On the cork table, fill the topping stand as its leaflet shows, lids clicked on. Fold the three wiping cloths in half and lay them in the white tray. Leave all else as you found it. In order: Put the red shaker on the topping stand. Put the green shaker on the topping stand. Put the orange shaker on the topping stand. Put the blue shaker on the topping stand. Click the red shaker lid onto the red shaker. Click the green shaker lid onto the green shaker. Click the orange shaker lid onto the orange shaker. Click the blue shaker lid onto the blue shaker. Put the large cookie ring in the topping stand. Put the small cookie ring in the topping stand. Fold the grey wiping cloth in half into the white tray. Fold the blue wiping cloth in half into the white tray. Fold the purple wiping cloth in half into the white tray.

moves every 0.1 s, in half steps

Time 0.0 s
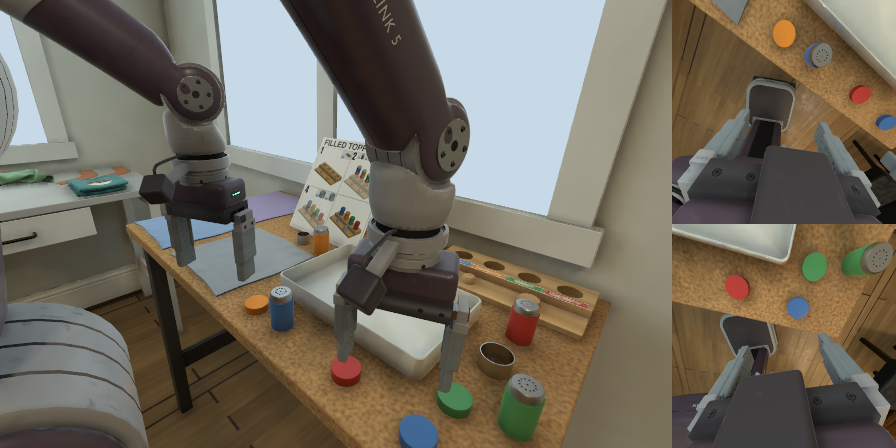C522 R517568319500600500594500465094e475464287 L458562354500600499594500465094e404469327

R498498499 L498498499
E510503
E535511
E569523
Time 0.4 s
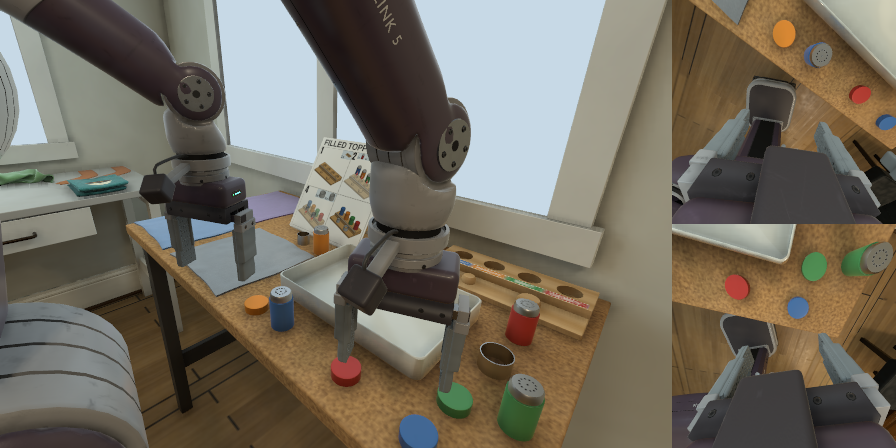C522 R517568318500600500594500465094e475464288 L459562354500600499594500465094e405470327

E601533
E618539
E617538
E596531
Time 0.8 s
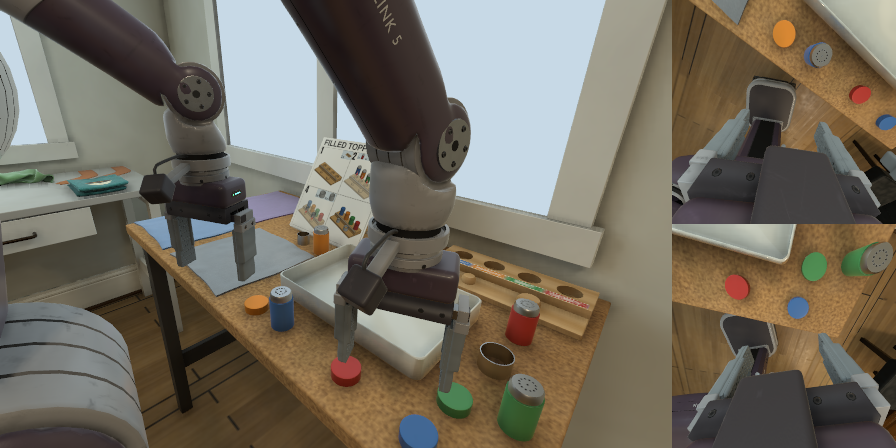C522 R517568318500600500594500465094e475464288 L459562354500600499594500465094e405470327

E562520
hold
hold
hold
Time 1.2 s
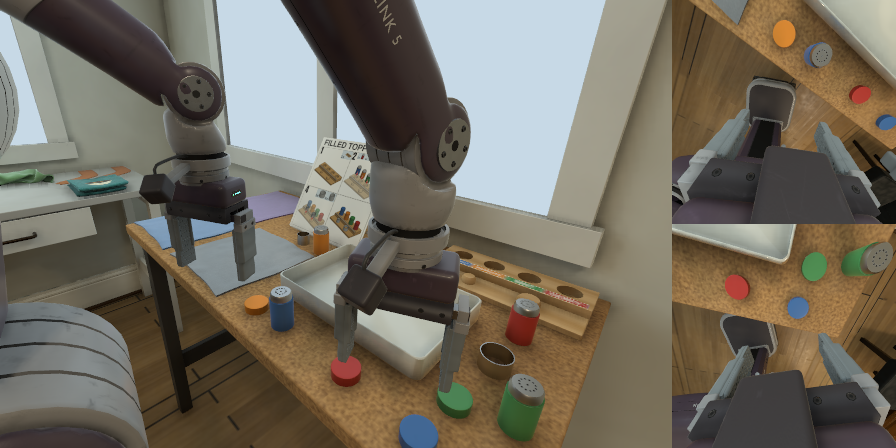C522 R517568318500600500594500465094e475464288 L459562354500600499594500465094e405470327

hold
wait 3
R497490499e500492500 L497490499e500492500
R497474499e500476500 L497476499e500476500
R497458499e500462500 L497460499e500460500
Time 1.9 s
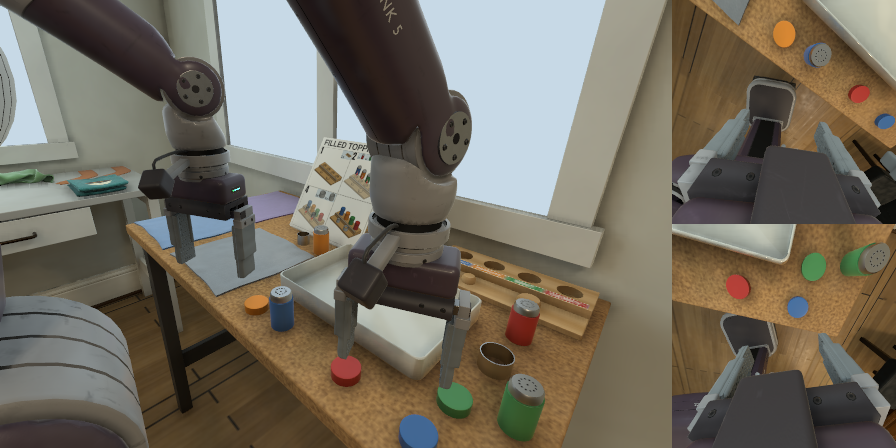C522 R517566318500600500594500465094e475462287 L459559354500600499594500465094e404467327

R498448501e497454499 L497448499e497454499
R498446501e495454498 L497446499e497454499
R497448499e497454497 L498448501e497456499
R497452499e497456499 L498454501e500456500
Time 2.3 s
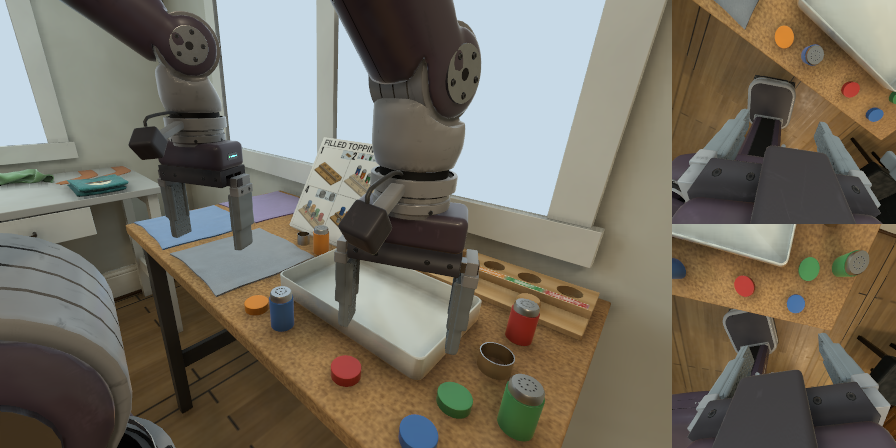C522 R517555319500600500594500465094e474453287 L459549354500600499594500465094e404458327

R497454499e500456500 L497456499e500456500
R497456499e500456500 L497456499e500456500
R497458499e501458502 L497456499e500456500
R498462501e503458503 L497462499e503458501
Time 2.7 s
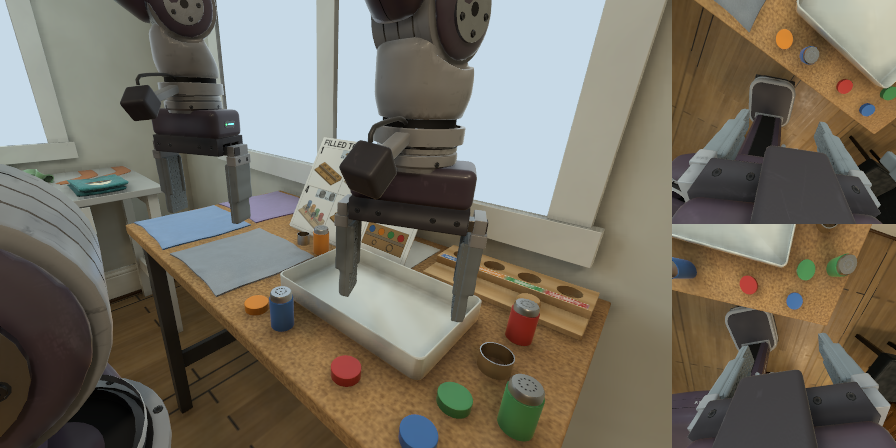C522 R517546318500600500594500465094e474444287 L459540354500600499594500465094e404449327

R498474501e506466506 L497476499e505466502
Re506482504
hold
hold
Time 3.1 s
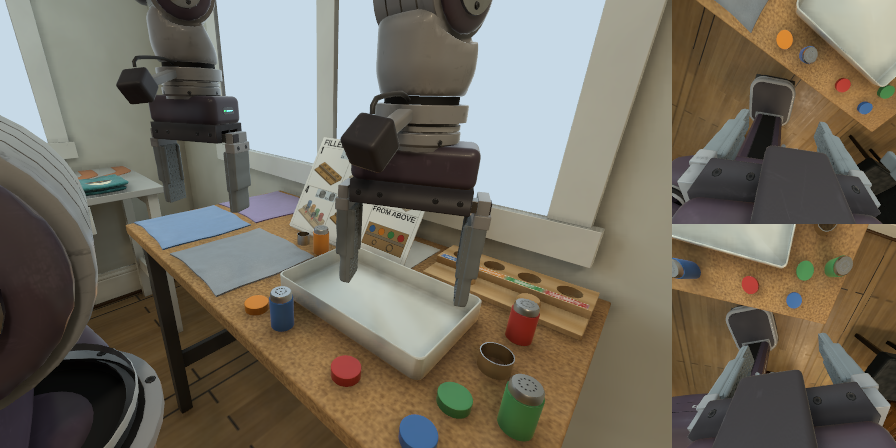C522 R517543319500600500594500465094e475439288 L459537354500600499594500465094e405444327

hold
hold
B502500498
B511501488
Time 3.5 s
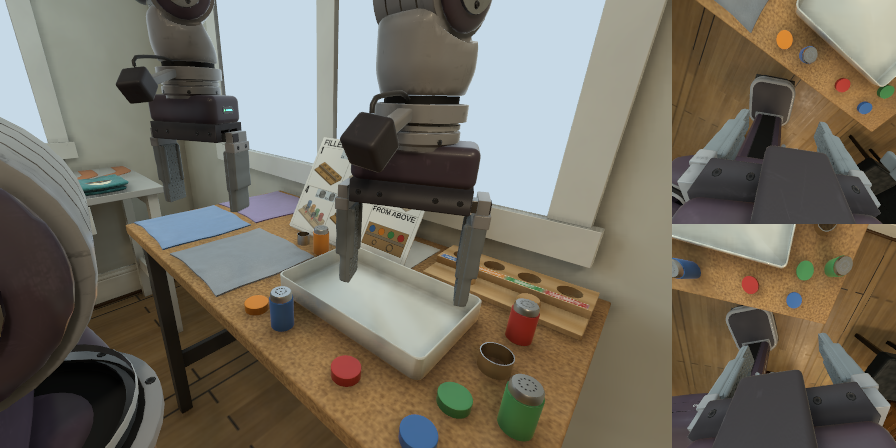C522 R517543318500600500594500465094e475439288 L459537354500600499594500465094e405444327

L498498501 B524503472
B538504456
B550504443
B559504433
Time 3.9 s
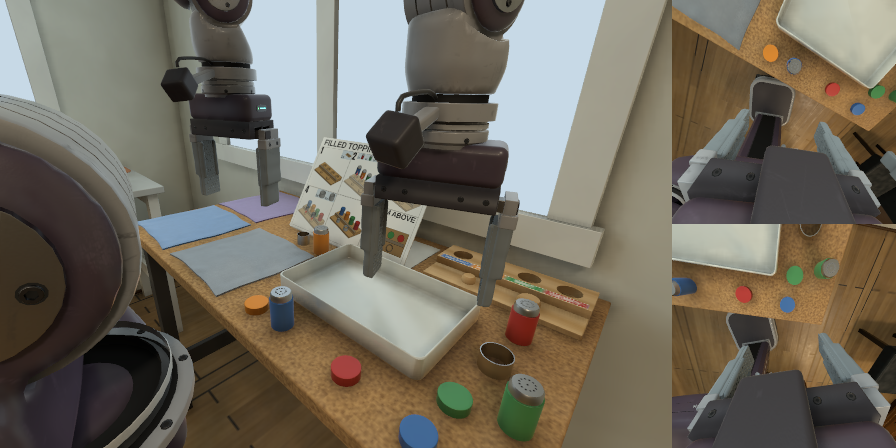C522 R524543320500600501589500455094e480439294 L470536362500600500589500454094e414444342

B563505428
B563505428
B559504432
B551504440
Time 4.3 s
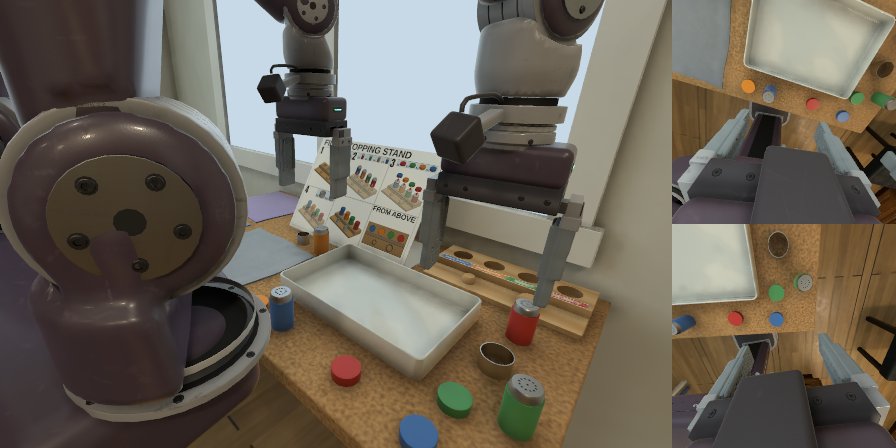C522 R538543322500600500578500437094e489439305 L494537374500600499578500437094e435444364

B540504453
R495496494 B527503469
B513501485
hold
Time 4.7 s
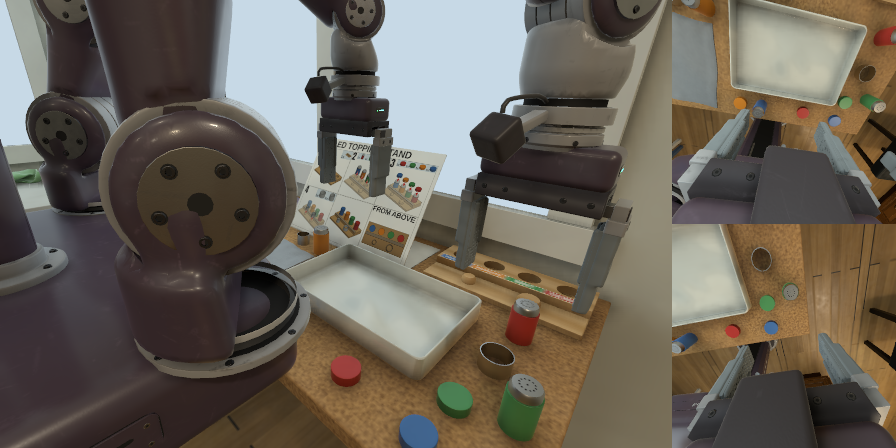C522 R545543321500600500571500430094e494439309 L507537377500600499571500430094e446444373

hold
hold
hold
hold
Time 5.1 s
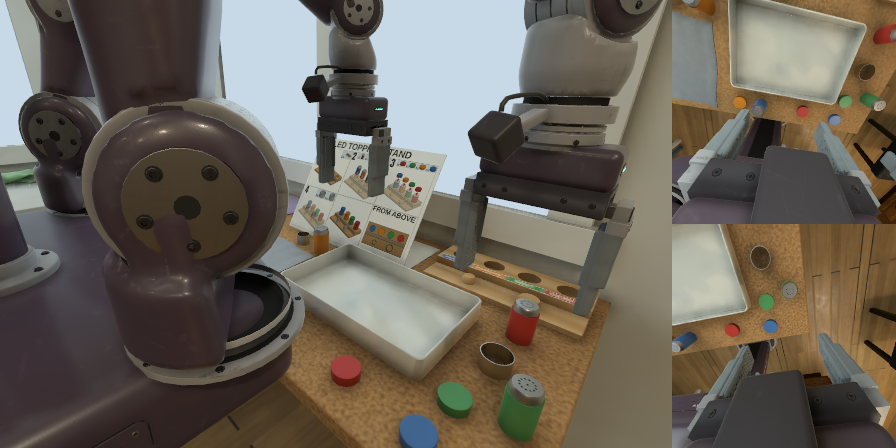C522 R545543320500600500571500430094e495439309 L506537376500600499571500430094e446444373

hold
hold
hold
R501504507501500499476 L481500515
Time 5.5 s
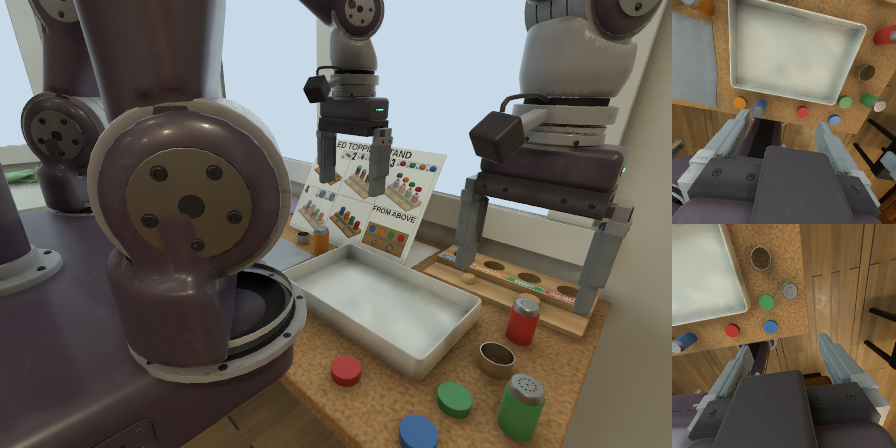C522 R545543320500600500571500430094e495439309 L506537376500600499571500430094e446444373

R508510517504502496500 L464502535501498499500
R514518526506504492500 L447502554501496499500
R518522530507504490500 L437502567501496499500
R518524533507504490500 L429502571501496499500
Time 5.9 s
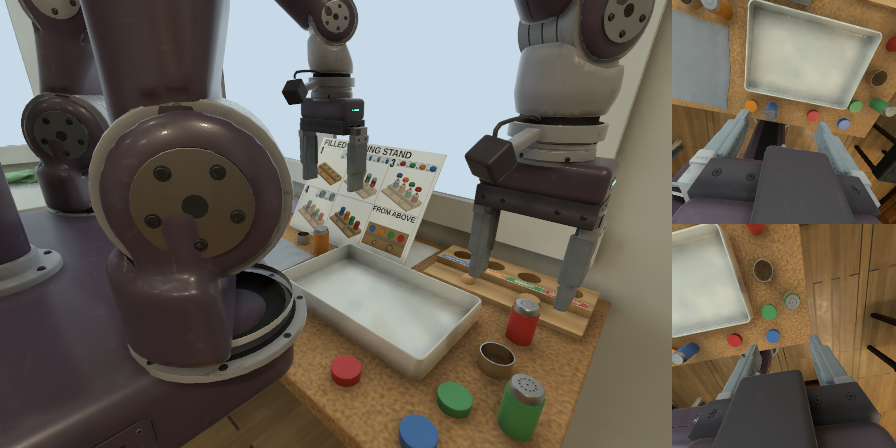C522 R548547325505600504570499429070e498441310 L497537386501600500573499431094e439442376

R518522533507504490500 L428502572503496500500
R519524531509504489500 L428502572503496500500
R521524533510504490500 L428504572503496500500
R521524533510504490500 L428504572504496501500
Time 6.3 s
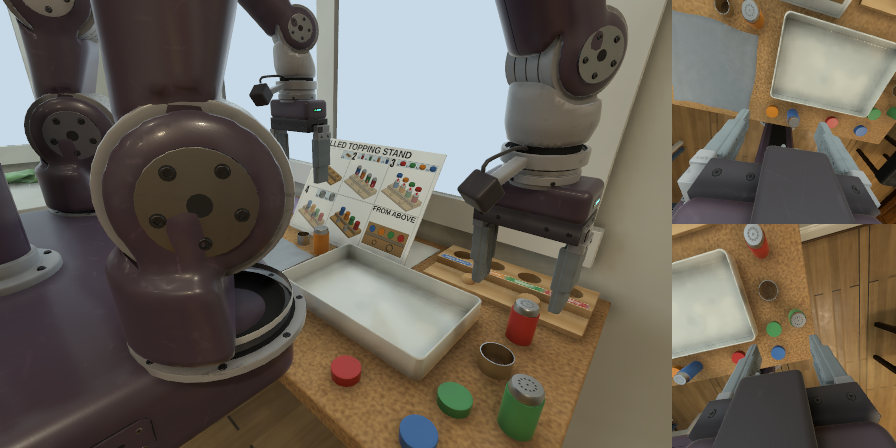C522 R553552331511599509568499426070e503443313 L483538402502600500574499433094e430439379

R521522533509504489500 L428502572504496501500
R521524533507504490500 L428502572503496500500
R521524533507504490500 L428504572503496500500
R521522533509504489500 L429504574504496501500
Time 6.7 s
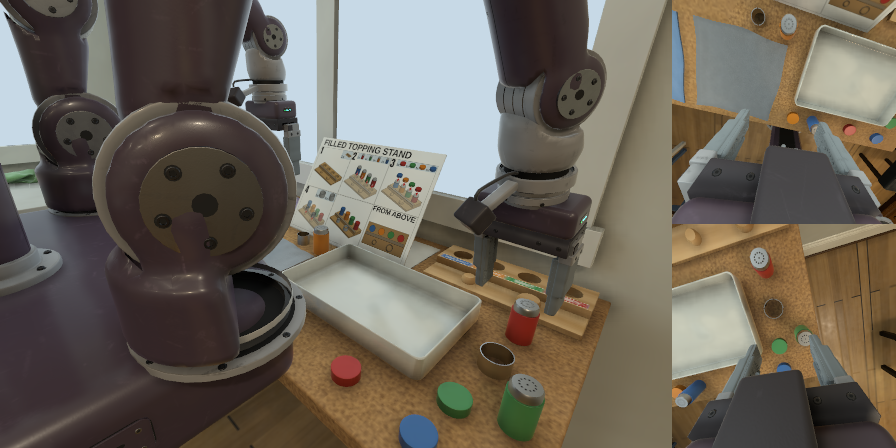C522 R557557338518598513565499424070e508446316 L469539417503600502576499435094e424439382

R519522531509504489500 L429502571504496501500
R522522532509504489500 L429502571504494501500
R521524533510504490500 L428502572
R521524533510502490500 L429504574503496500500
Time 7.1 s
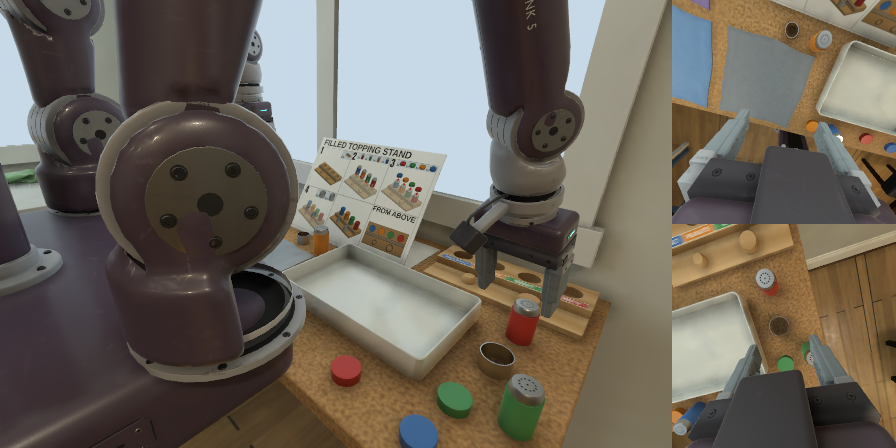C522 R562563345525595519563499422070e512451319 L455540432504600503578499438094e421439386

R519522531509502489500 L428504572503496500500
R519522531509504489500 L428502572506496500500
R519520531509504489500 L428502572504496501500
R522520532509504492500 L429502574504494501500
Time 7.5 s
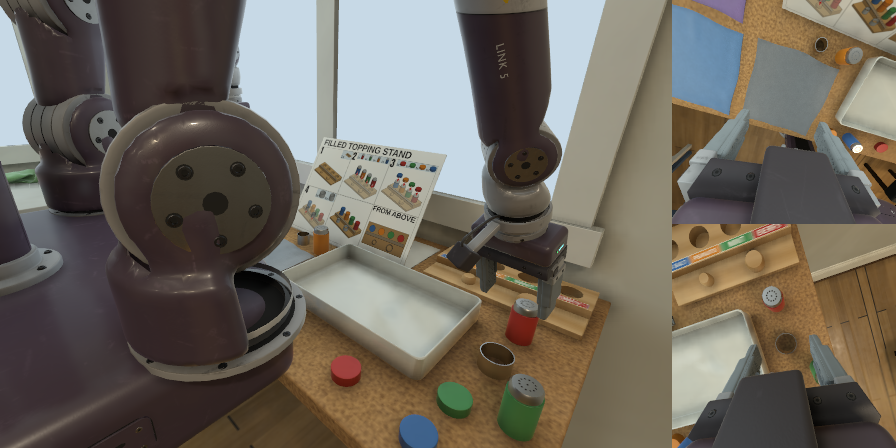C522 R566568352532592523561499421070e513458321 L441541447505600505580499440094e419440393

R522520532509504492500 L429502574
R522522532509504489500 L429502574503496500500
R519520531509504489500 L431502569503496500500
R515516524509502492500 L442502556504496501500
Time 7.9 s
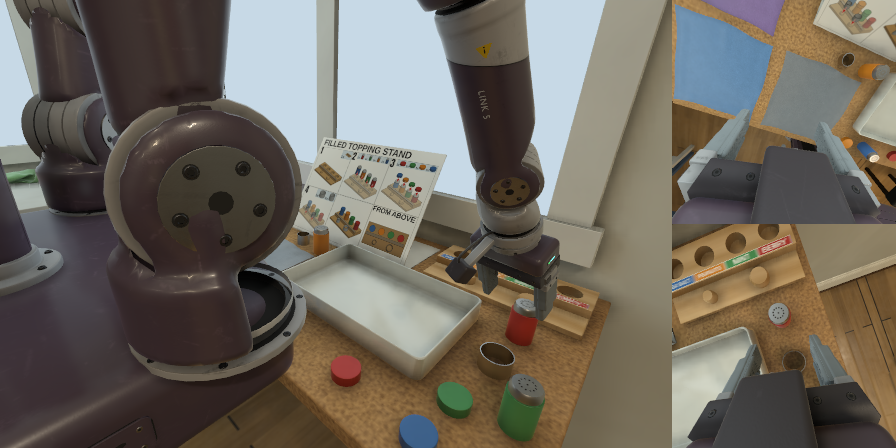C522 R571573359538588527559500419070e512468323 L426542462505600506582499442094e415444403

R510510516506502494500 L460502539
R507502507 L480498519503498500500
hold
hold
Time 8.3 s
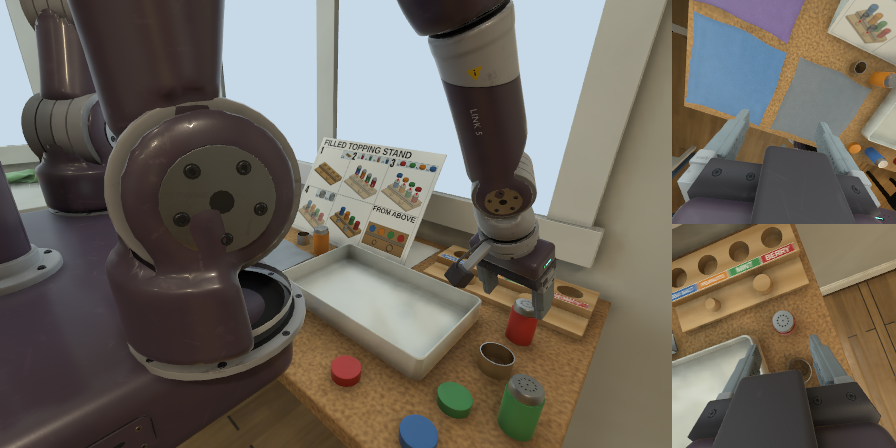C522 R573575361540587529558500419070e511471323 L421542468505600507582499443094e414445407

hold
hold
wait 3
R499498496
hold
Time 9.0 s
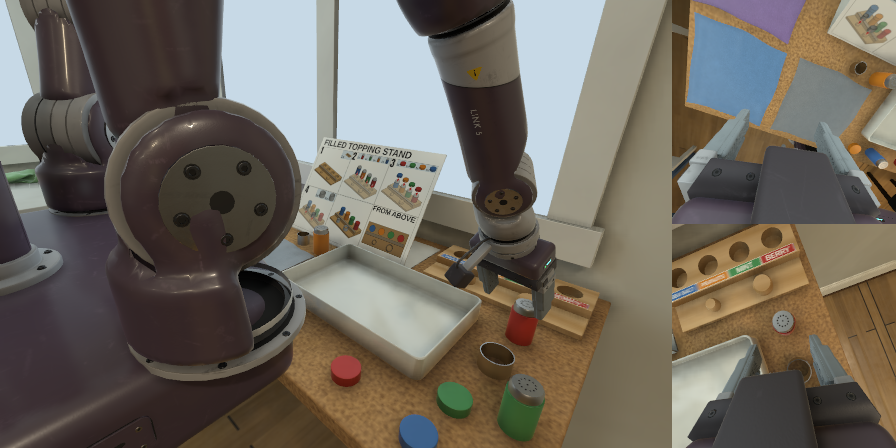C522 R573575361540587529558500419070e511471323 L421542468505600507583500444094e414445406

hold
hold
R507508504
R514520509
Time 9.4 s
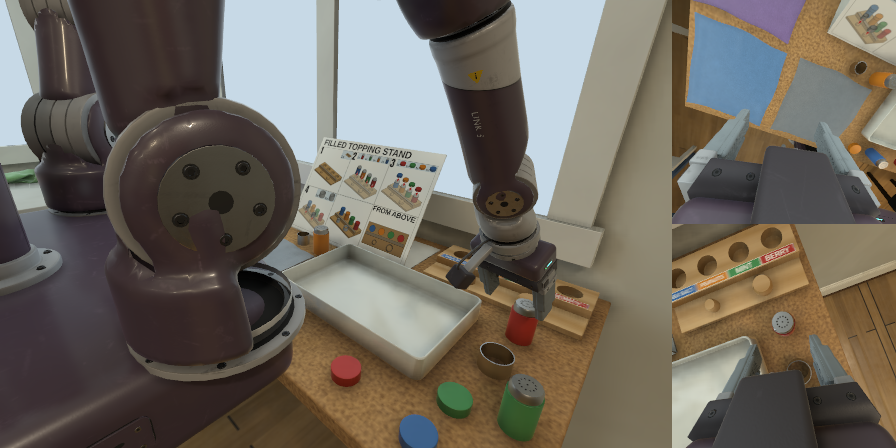C522 R574576362540587529558500419070e511472323 L421542468505600507583500444094e414445406

R521532516
R527538519
R528542520
R528540520
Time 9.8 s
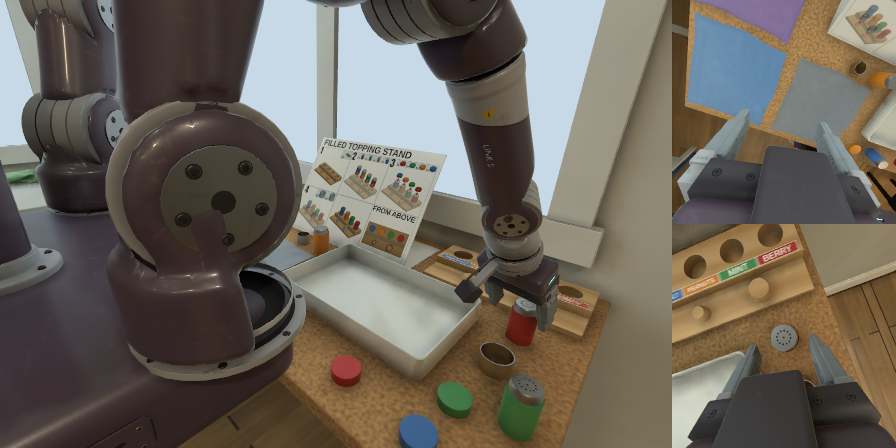C522 R579585366540587529558500419070e517480327 L421542468505600507583500443094e414445406

R521530516
R515520510
R507510504
hold
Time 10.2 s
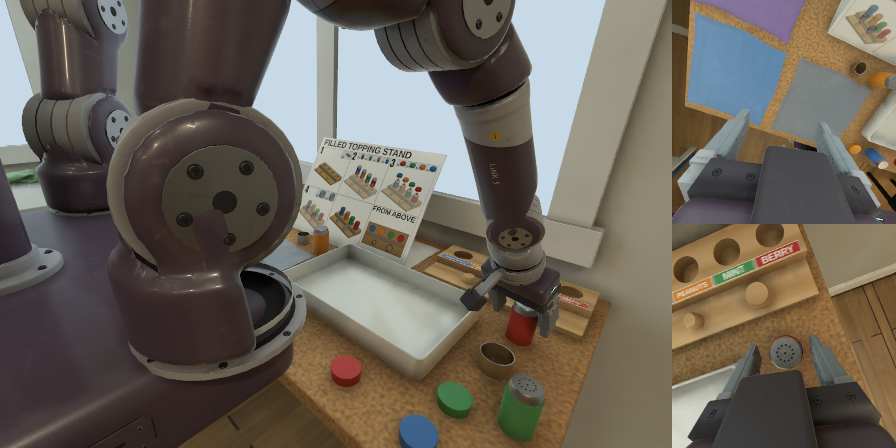C522 R582589368540587529558500419070e521485329 L421542468505600507583500444094e414445406

hold
hold
R503502500
R506504500
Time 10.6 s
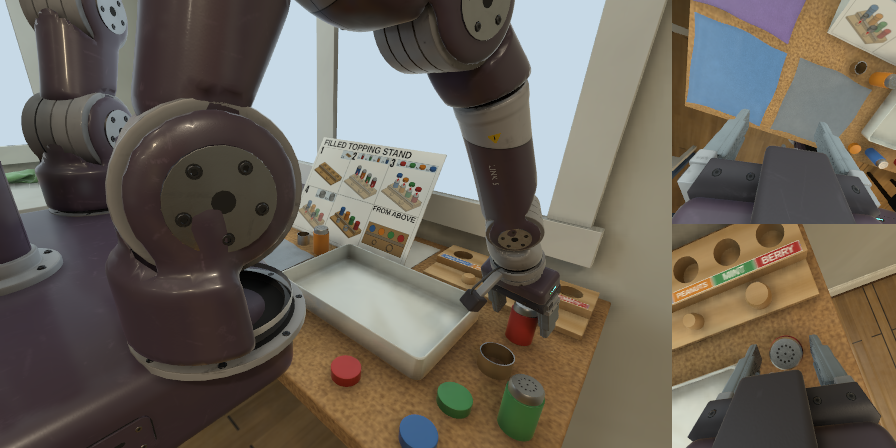C522 R583589368540587529558500419070e521485329 L421542468505600507583500444094e414445406

R508504500501500499500
R508504500
hold
hold
hold
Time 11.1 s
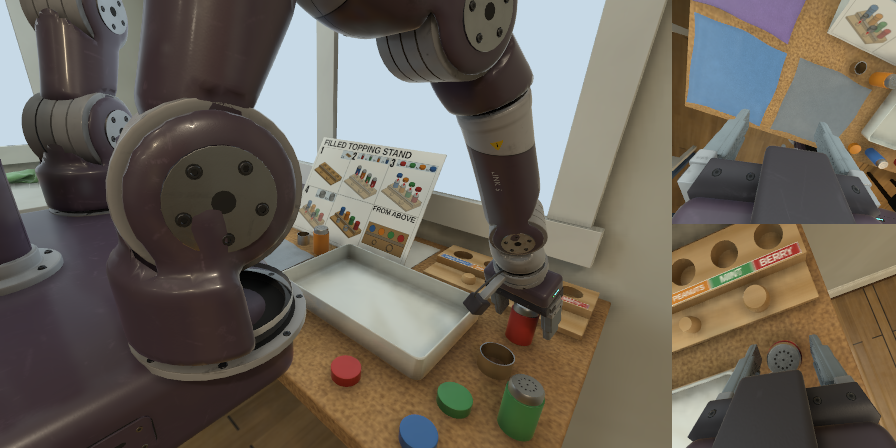C522 R584590368541586529558500419070e522487329 L421542468505600507583500444094e414445406

R499498499499500499493
hold
R499498499500500500493
hold
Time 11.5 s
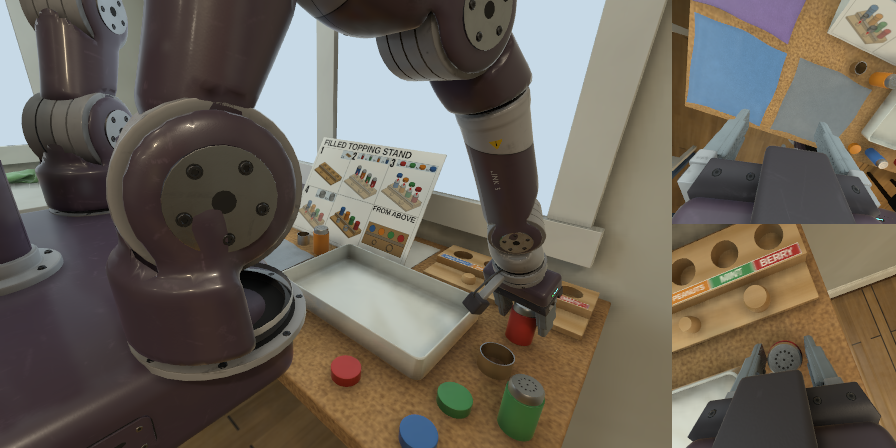C522 R584590369541586529558499419056e522487330 L421542468505600507583500444094e414445406

R500498497500500500493
hold
R499500499500500500493
hold
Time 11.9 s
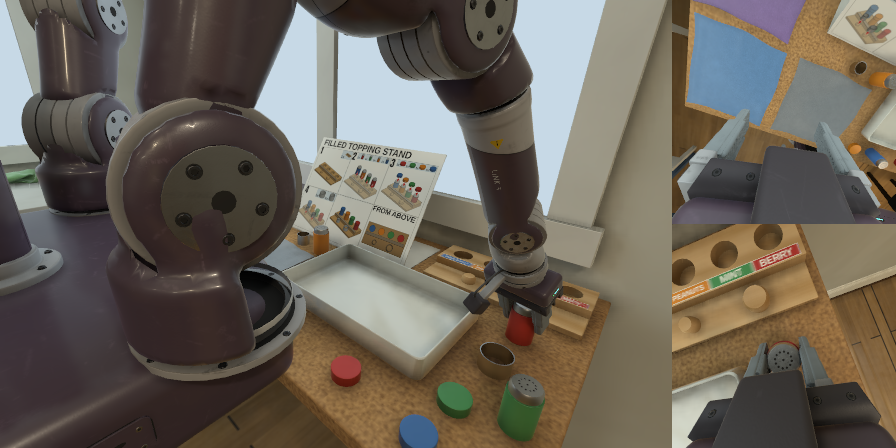C522 R584590368541586529558499419042e522487330 L421542468505600507583500444094e414445406

R499498499500500500493
hold
R499498499500500500493
R499498499500500500504
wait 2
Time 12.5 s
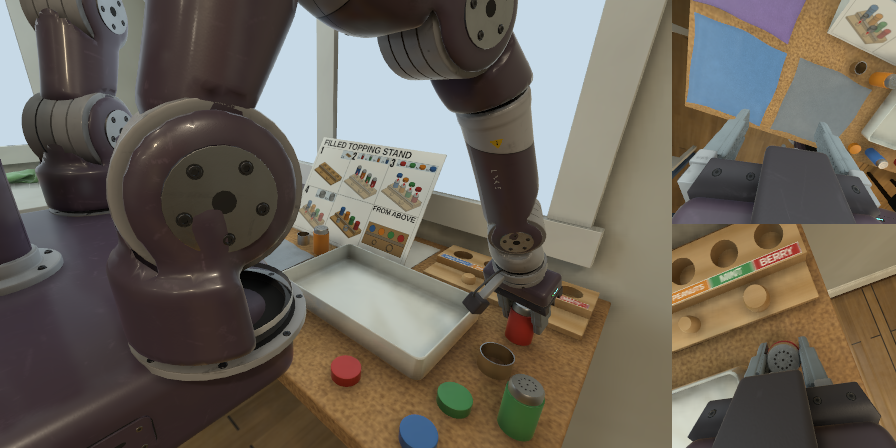C522 R584590369541587529558499419041e522487330 L421542468505600507583500444094e414445406

hold
hold
R501482499
R503462500503500500500
R504442501
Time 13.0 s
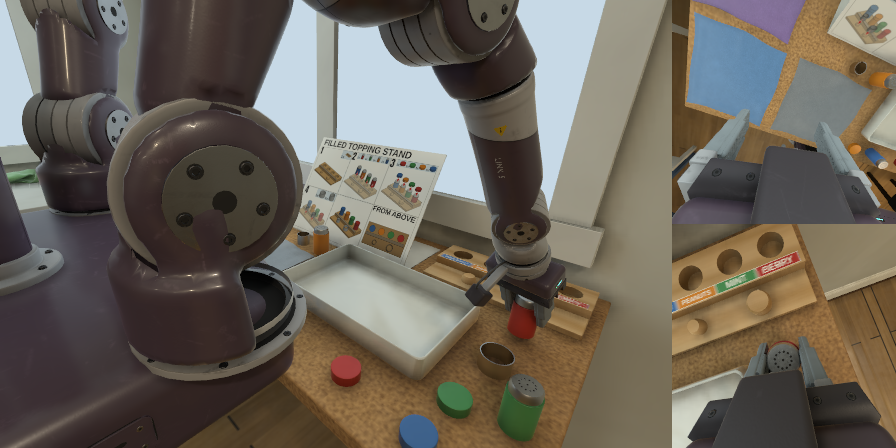C522 R584585369541586530558500419041e522484330 L421542468505600507583500444094e414445406

R507434504
R520436514
R536448526
R552466533
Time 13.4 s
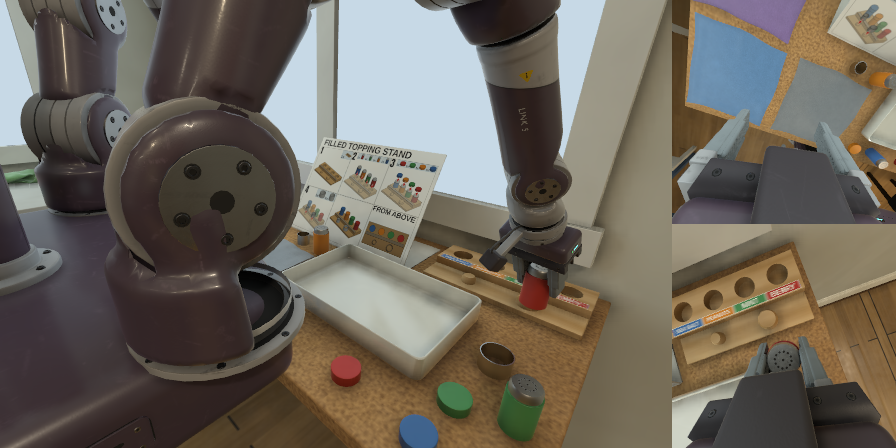C522 R590573373541586529558500419041e526472332 L421542468505600507583500444094e414445406

R560482539
R564486544
R563486545501500499500
R563484545
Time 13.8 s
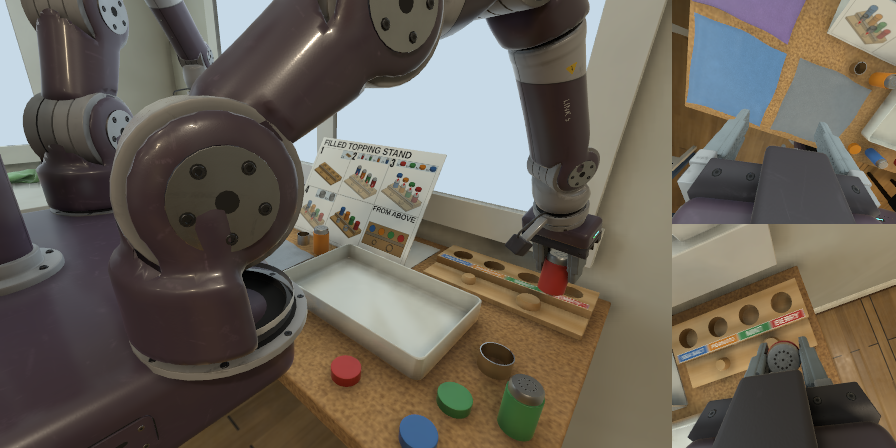C522 R602572381540587529558501419041e536472339 L422542468505600507582500443094e414445406

R563484545
R563484542
R561486541
R549488533
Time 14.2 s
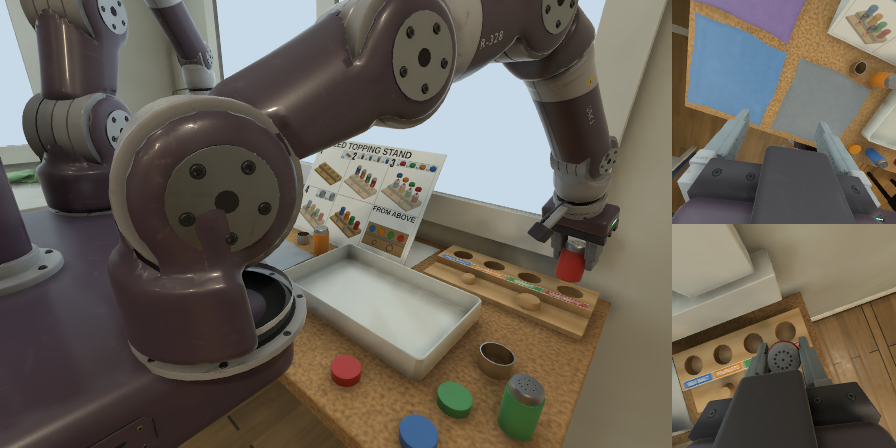C522 R615571389540587529558500418041e541482342 L421542468505600507583500444094e413445406

R535488525
R518490513
hold
hold
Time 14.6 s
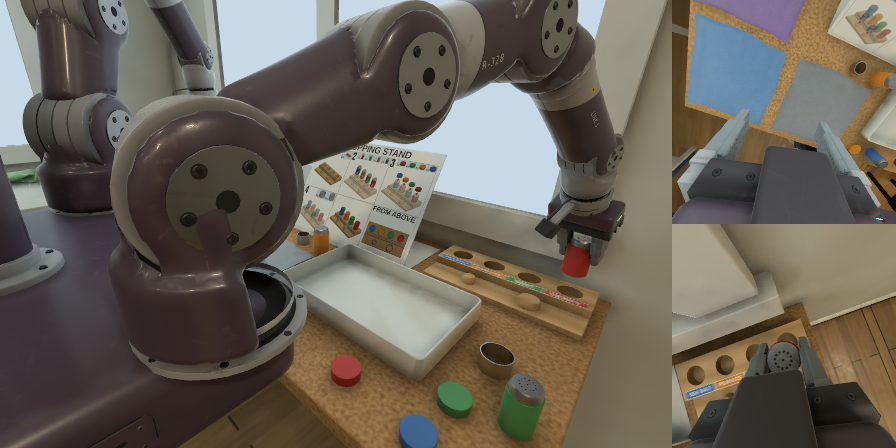C522 R618570392541587529558500419041e543486343 L421542468505600507583500444094e413445406

hold
hold
hold
R501504501
R503512503
